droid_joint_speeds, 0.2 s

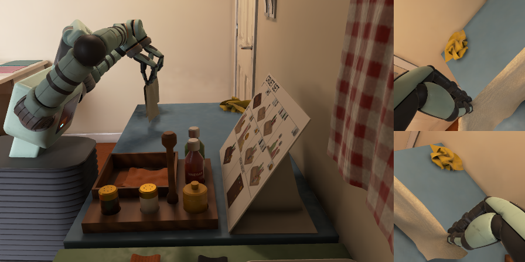R joints 155 49 -85 104 133 -106 121, 507 15 178, -9 0 -100, 100 1 -9, 0, tips 12 33 105, 18 41 105, 2 39 105. L joints 129 93 -61 120 136 -116 98, 509 239 176, -9 0 -100, -100 0 9, 0, tips 14 -31 105, 19 -40 105, 6 -39 105. Torso joints 46. Base. Camera 702 -1281 482, -1 93 -37, 100 0 -2

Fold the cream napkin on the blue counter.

[0.00, 0.00, 0.00, 0.00, 0.00, 0.00, 0.00, 1.00, 0.000, 0.000, 0.000, 0.000, 0.000, 0.000, 0.000, 0.000, 0.000, 0.00, 0.00, 0.00, 0.00, 0.00, 0.00, 0.00, 1.00, 0.000, 0.000, 0.000, 0.000, 0.000, 0.000, 0.000, 0.000, 0.000, 0.000, 0.000, 0.000, 0.00]
